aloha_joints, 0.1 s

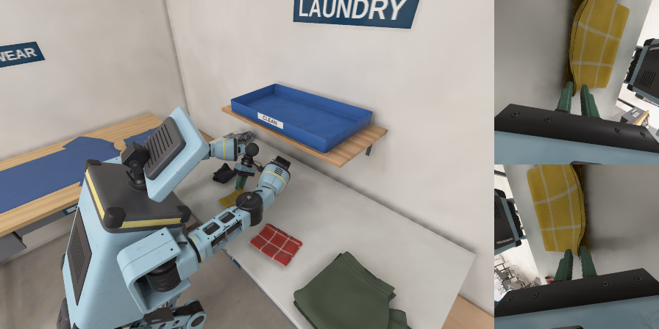R joints 120 0 -92 30 -66 114 -62, 573 -76 31, -57 9 -81, 82 13 -56, 16. L joints 121 5 -93 39 119 -109 -51, 565 74 29, -57 -15 -81, -82 4 57, 16. Torso joints 318. Base. Camera 62 -717 860, 47 66 -59, 79 -61 -6
[2.109, 0.090, -1.626, 0.686, 2.080, -1.908, -0.898, 0.15, 2.103, 0.002, -1.601, 0.526, -1.155, 1.991, -1.075, 0.15, 0.318, 0.000, 0.000, 0.000]

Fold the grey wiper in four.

[2.122, 0.101, -1.626, 0.711, 2.058, -1.872, -0.889, 0.15, 2.118, 0.033, -1.598, 0.594, -1.167, 1.941, -1.043, 0.15, 0.318, 0.000, 0.000, 0.000]
